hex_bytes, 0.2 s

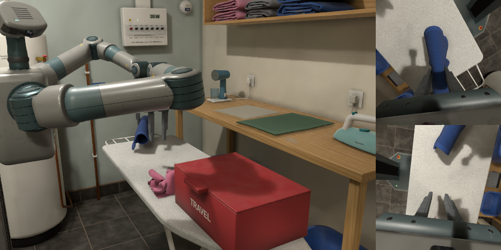R -122 378 1246, -6 99 12, 89 0 46, 39. L -207 396 1505, 2 100 -3, -100 2 -1, 39. Base. Camera 1369, 0 25 97, 100 2 0

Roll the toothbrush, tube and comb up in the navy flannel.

800800800800800800B2F8177F17E07F8806943B78800800800
